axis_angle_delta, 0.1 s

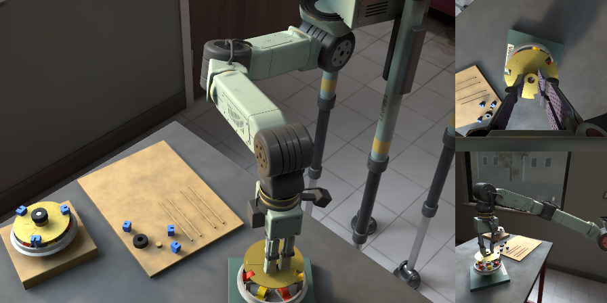R 585 495 951, 0 0 -100, 13 99 0, 25. Base. Camera 889 1048 1780, -27 -68 -68, -93 37 0

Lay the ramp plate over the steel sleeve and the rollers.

position: -0.1 -0.1 -0.5; gripper: 0.0
base: 0.0 0.0 0.0
